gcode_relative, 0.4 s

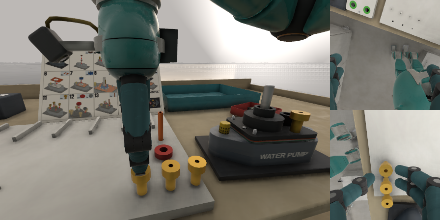R 338 -88 88, 0 0 -100, 96 -28 0, 30, tips 0 -24 145, 12 23 147, -12 23 147. L 344 275 398, 0 0 -100, 0 -100 0, 126, tips 0 75 145, 12 -74 147, -12 -74 147. Base. Head -29 18. Camera 190 -45 188, 83 -45 -31, -48 -88 0

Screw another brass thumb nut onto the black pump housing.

T1 G91 G1 X-1.2 Y-0.3 Z-9.3 A-0.3 B0.1 C-0.1 S29.9
